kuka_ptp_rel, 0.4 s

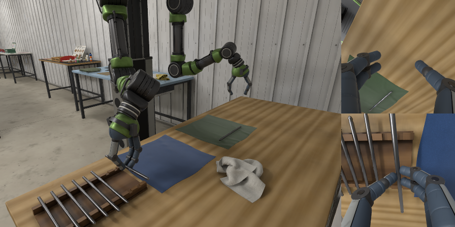R joints 25 13 90 -39 -80 -120, 509 -510 929, 1 -9 -100, -6 99 -9, 3, tips 0 -9 145, 12 10 147, -12 11 146. L joints 7 -7 125 -18 -81 -155, 450 297 983, 0 0 -100, 82 57 0, 60, tips 0 39 146, 12 -38 147, -12 -38 147. Torso joints 718. Base. Camera 980 -808 1279, -65 68 -34, 73 69 -1

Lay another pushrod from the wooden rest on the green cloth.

R: PTP_REL {A1 -8.59, A2 -3.23, A3 7.15, A4 3.11, A5 -1.47, A6 -5.82}
R: GRIP(0.0)
